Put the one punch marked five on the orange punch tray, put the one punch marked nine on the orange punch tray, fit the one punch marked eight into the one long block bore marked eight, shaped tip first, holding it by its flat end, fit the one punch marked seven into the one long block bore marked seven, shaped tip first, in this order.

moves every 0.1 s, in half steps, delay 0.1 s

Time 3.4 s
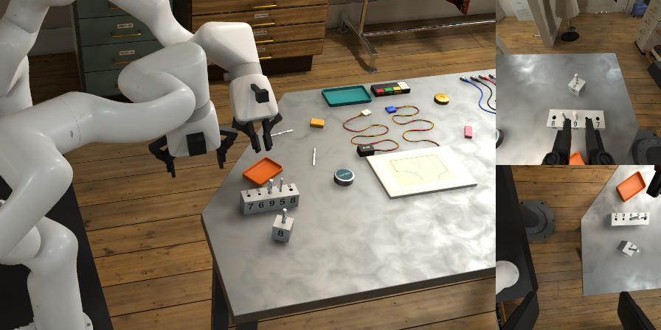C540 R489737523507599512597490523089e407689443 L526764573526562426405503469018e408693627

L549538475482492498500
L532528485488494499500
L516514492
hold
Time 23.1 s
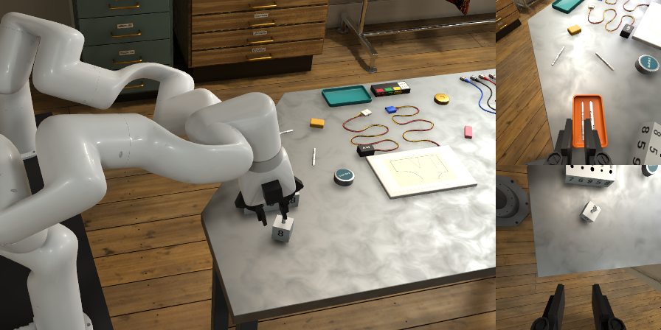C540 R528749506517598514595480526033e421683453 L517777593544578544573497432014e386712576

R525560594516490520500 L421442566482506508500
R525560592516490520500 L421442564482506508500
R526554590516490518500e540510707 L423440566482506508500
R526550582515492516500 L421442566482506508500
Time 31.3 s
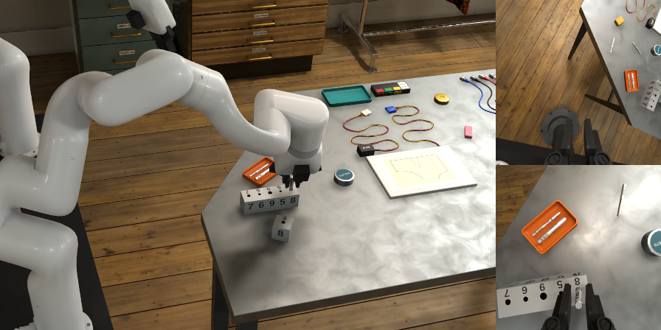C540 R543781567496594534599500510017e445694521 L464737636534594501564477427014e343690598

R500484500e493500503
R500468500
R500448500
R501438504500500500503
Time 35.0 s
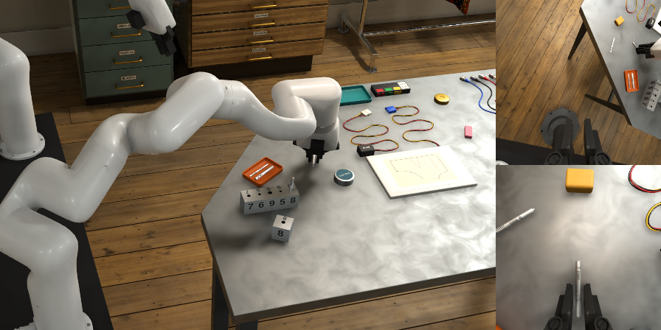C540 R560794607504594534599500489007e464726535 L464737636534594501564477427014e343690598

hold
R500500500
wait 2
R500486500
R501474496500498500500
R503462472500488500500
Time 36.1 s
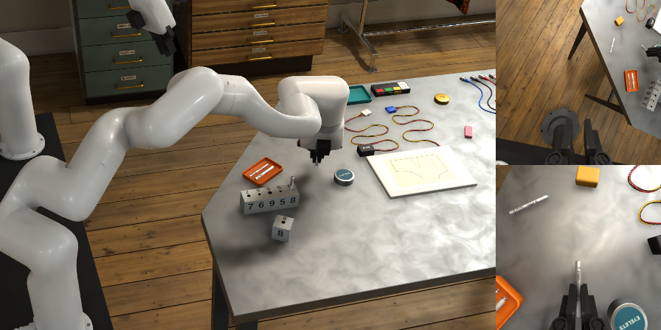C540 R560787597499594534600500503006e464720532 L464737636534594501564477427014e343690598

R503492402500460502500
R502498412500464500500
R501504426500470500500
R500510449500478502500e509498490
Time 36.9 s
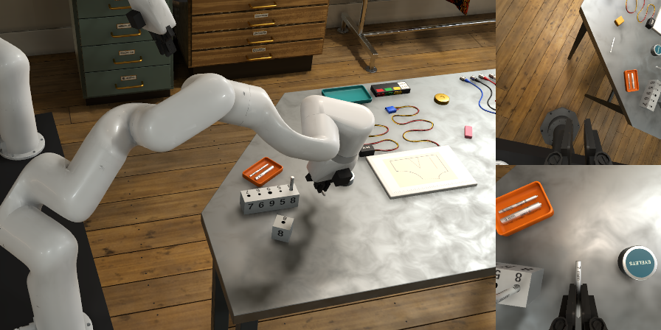C540 R561787571487594532592500539006e467713524 L464737636534594501564477427014e343690598

hold
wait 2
R500508500
R500518500
R498526500500500502500
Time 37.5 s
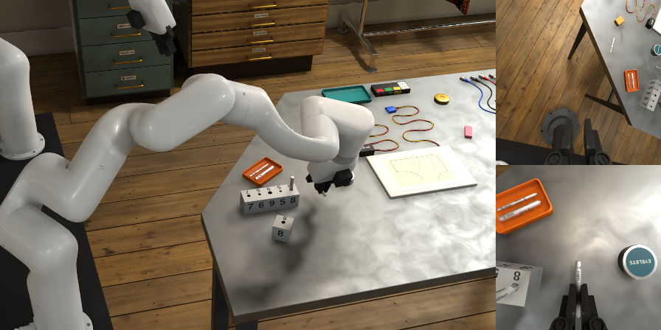C540 R561788571487594532592499539006e467713524 L464737636535594501564477427014e343690598

R500524500
R502520500
R500516500
R500512500
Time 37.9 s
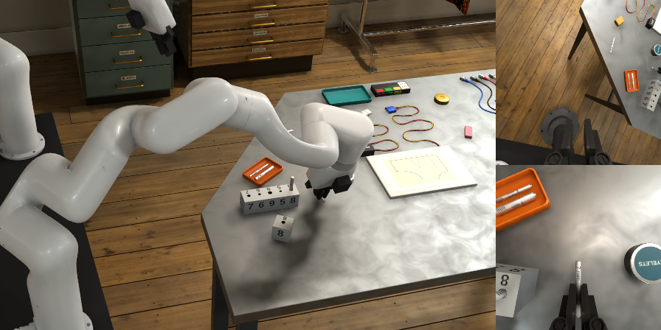C540 R561793571486594532592500539006e468715525 L464737636535594501564477427014e343690598

R500504500500500500510
R500500500500500500506
hold
hold
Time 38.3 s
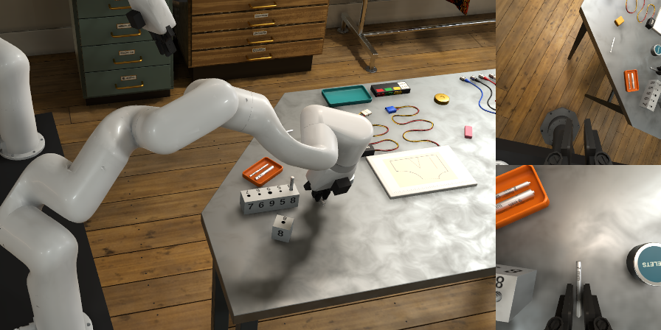C540 R561794571486594532592500539012e468715525 L464737636535594501564477427014e343690598

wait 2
R500490500
R500478500
R502462500
R500454500498500500504
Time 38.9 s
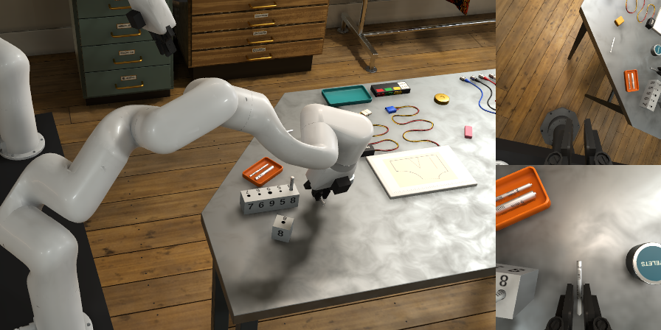C540 R561792571486594532592500539012e468715525 L464737636534594501564477427014e343690598

R499460504487500495500
R496470509476500490508
R492484519466498486500
R495494513463500483503e474520539
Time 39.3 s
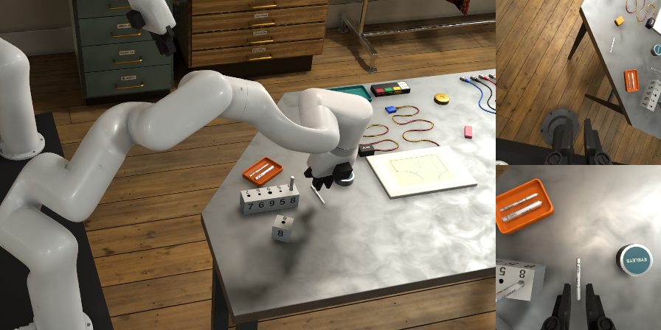C540 R561784572489596524592500539021e466713525 L464737636534594501564477427014e343690598

R495498513459500482500
R492504517459500484500
R492506515459500484500
R495510513460500485500
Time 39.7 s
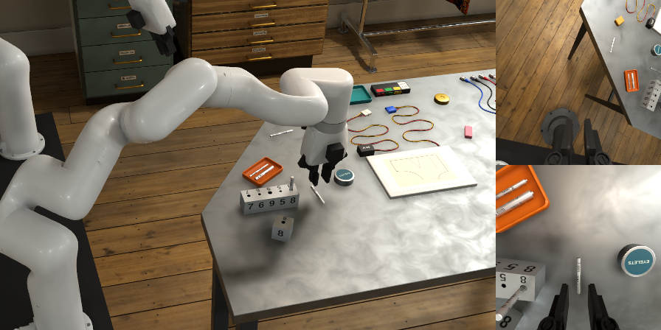C540 R560783574501600499592500539024e462717532 L464737636534594501564477427014e343690598

R494512515464498485500
R495514513468498486500
R497518505476500490500
R497518503485500494500
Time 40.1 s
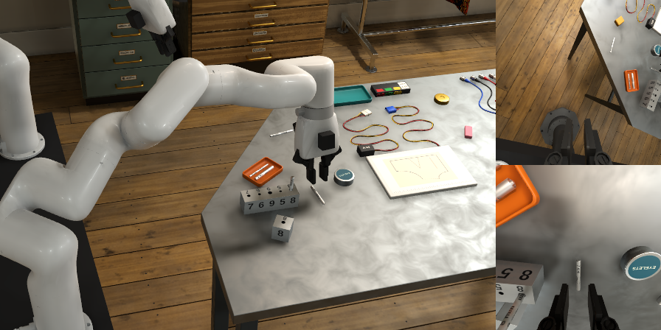C540 R559786577511596475592500539024e461725537 L464737636534594501564477427014e343690598

R500510500
hold
hold
hold
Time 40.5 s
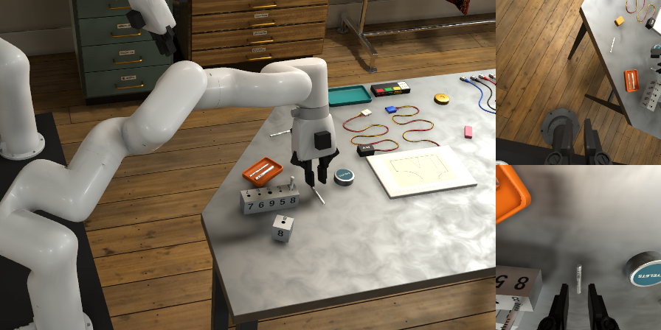C540 R558788577513594468592500539024e461729539 L464737636535594501564477427014e343690598

R500508500
R500516502
R500524502
R500524502
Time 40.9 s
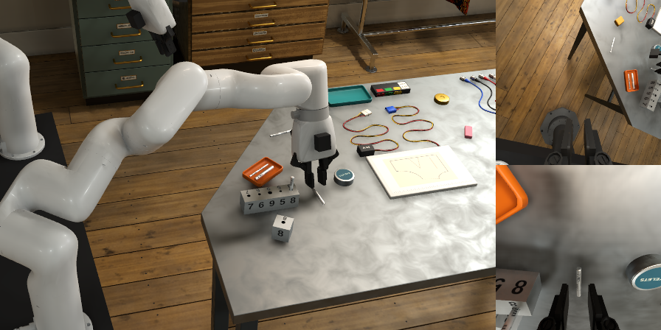C540 R558791578513594468592501539024e461729539 L464737636534594501564477427014e343690598

R502520500500500498500
R500518500
R500512500
R500504500
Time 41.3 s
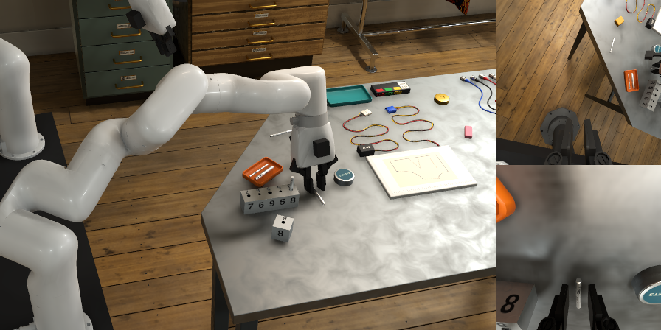C540 R558794578513594468592500539024e460730540 L464737636534594501564477427014e343690598

hold
R500500500500500500476
hold
hold
hold
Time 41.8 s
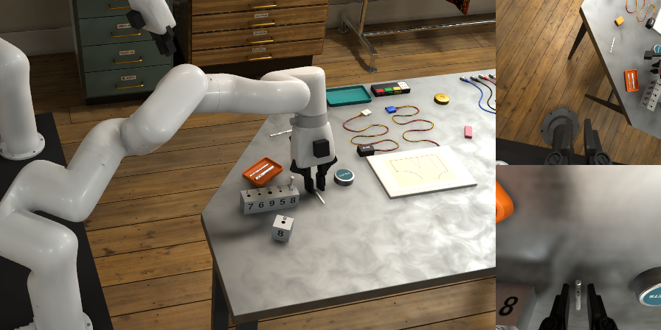C540 R558794578514594468592500539015e460730540 L464737636534594501564477427014e343690598

hold
hold
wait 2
R500488500
R499470498
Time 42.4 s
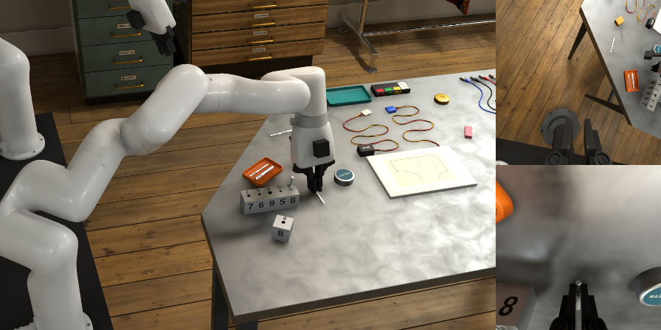C540 R558794578514594468592500539006e460730540 L464737636534594501564477427014e343690598

R497436497506502501500e493472494
R489412495514504501500e482452490
R480408491524506504500
R471418485534510504500
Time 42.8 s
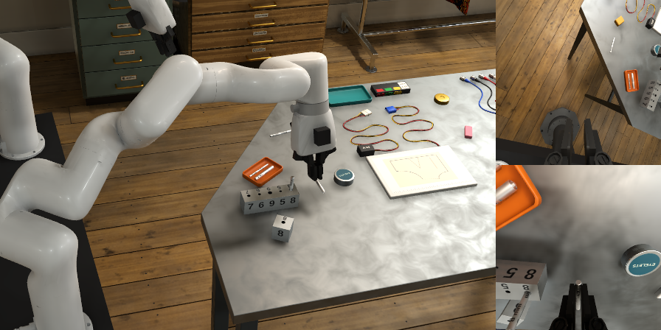C540 R557781577513596474593498538006e459725539 L464737636534594501564477427014e343690598

R464436479538512505500
R462450479540512505500
R461466483540510505500
R464472479540510505500e449430453
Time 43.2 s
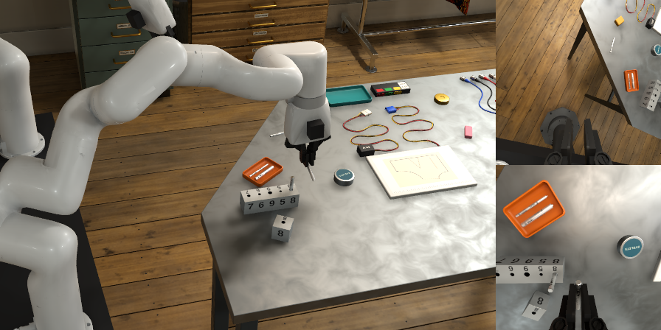C540 R550769573508600498595493529006e448707533 L464737636534594501564477427014e343690598

R464474479542512504500e453436448
R461482481542512506500
R461486481540512505500
R463488481540510505500
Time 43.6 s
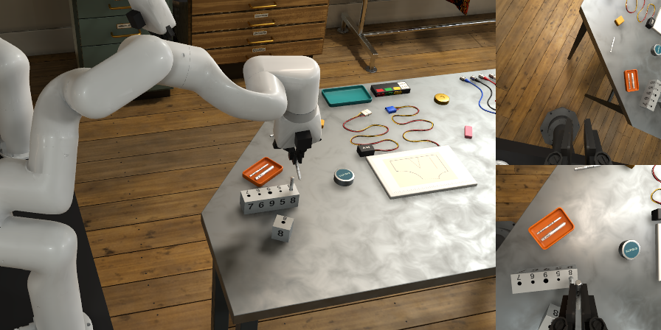C540 R543765569506596526598489519006e439693523 L464737636534594501564477427014e343690598

R463492483540510505500
R463494481540512503500
R461498481542512504500
R463498481540510503500
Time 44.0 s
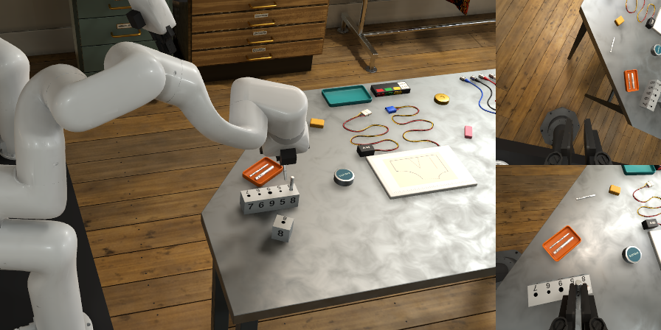C540 R535763566506586551599488508006e434684507 L464737636534594501564477427014e343690598

R463504483540510505500
R462504485540510505500
R461510481540512505500
R463510481540512503500e507498411
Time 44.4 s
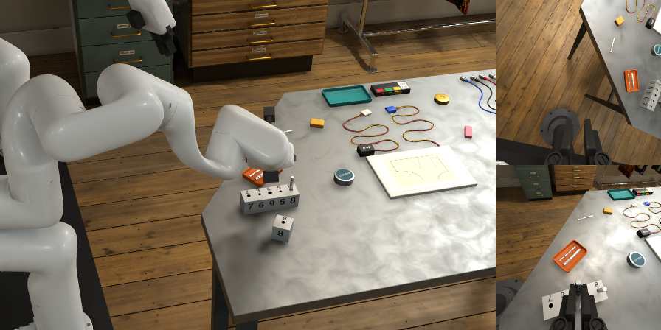C540 R528764562508569572600491498006e433679488 L464737636534594501564477427014e343690598

R463514481540512505500e508504422
R463518483540510505500
R464526485538510505500
R470530487532508503500
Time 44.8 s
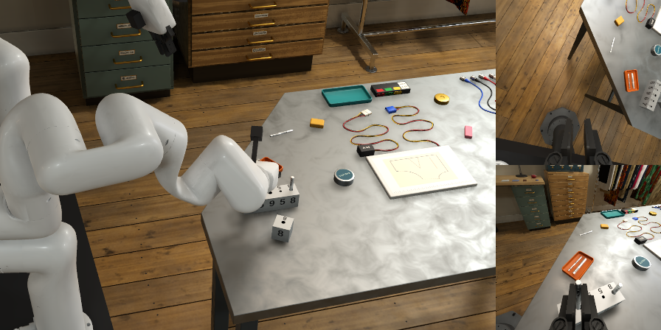C540 R520767559512547587599496489006e435679472 L464737636535594501564477427014e343690598

R480530491522506503500
R491524494512504501500e504498536
R496518499e502498533
R500512498e504500519
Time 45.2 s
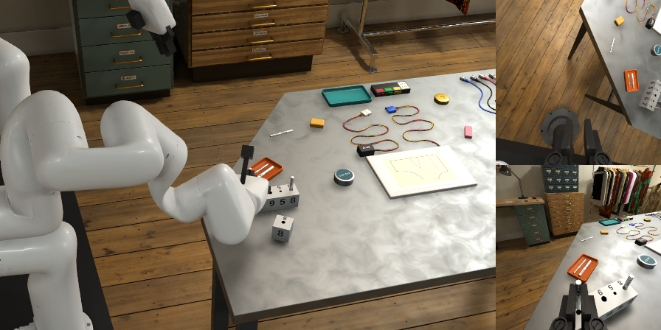C540 R517772557515535593599499484006e436679474 L464737636535594501564477427014e343690598

hold
R500502500500500500500
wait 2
R500502500
R500504500e507502489
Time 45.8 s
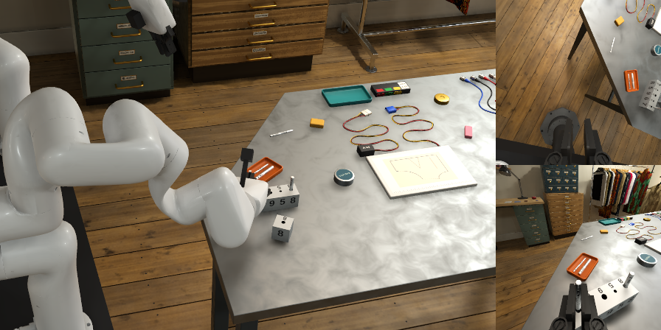C540 R517773557515535593599499484006e436679477 L464737636535594501564477427014e343690598

R500506500e512504482
R500510498e514504483
R500512500e515504487
R502512500e516506485
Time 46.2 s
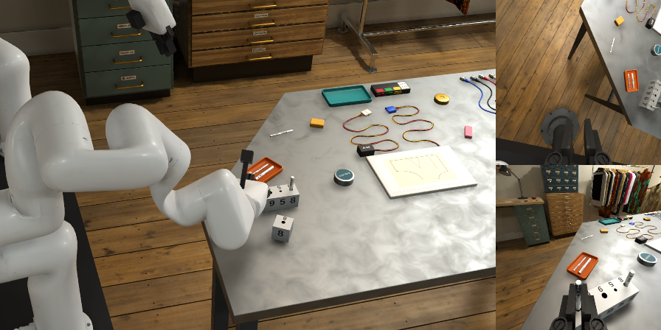C540 R517775557515535593599499484006e438680474 L464737636535594501564477427014e343690598

R502512500
R500512500
R500512500
R500512500
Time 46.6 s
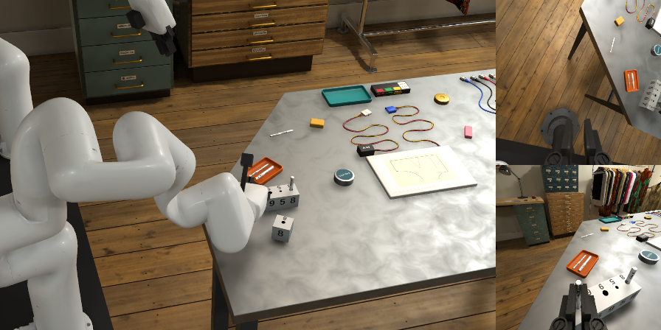C540 R517777557515535593599499484006e442681471 L464737636535594501564477427014e343690598

R500514500
R500512500
R500512500
R500512500
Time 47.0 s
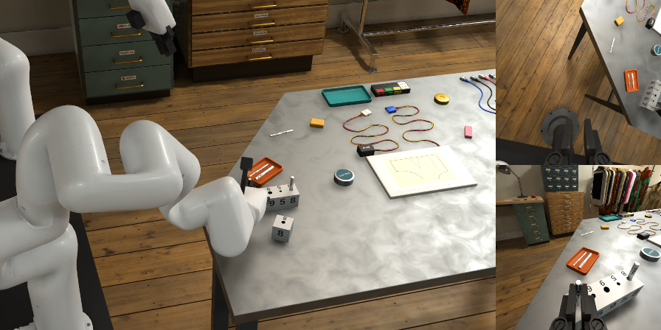C540 R517780557515535593599499484006e445682467 L464737636535594501564477427014e343690598

R500512500
R500512500
R500510500
hold
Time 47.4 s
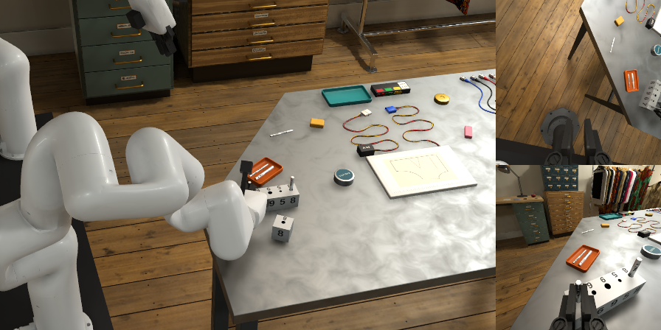C540 R517782557515535593599499484006e448684465 L464737636535594501564477427014e343690598

hold
R500502500500500500511
hold
hold
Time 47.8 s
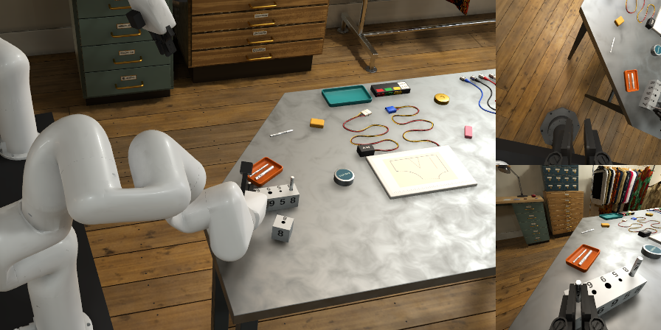C540 R517783557515534593599499484007e449684464 L464737636535594501564477427014e343690598

hold
R500498500
R500486500
R500470500
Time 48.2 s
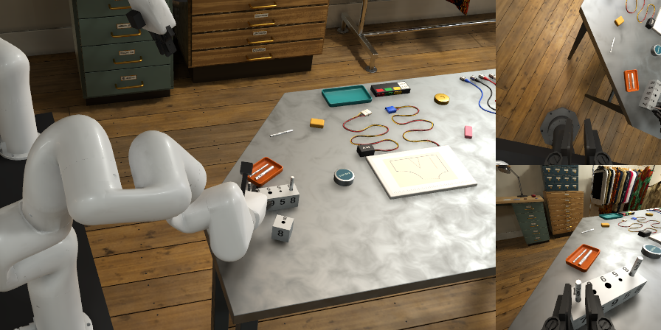C540 R517782557515534593599499484017e449685464 L464737636534594501564477427014e343690598

R500448500
R498440500500500500522e428474543
R483440494493502503500e444496452
R472434479487504503532
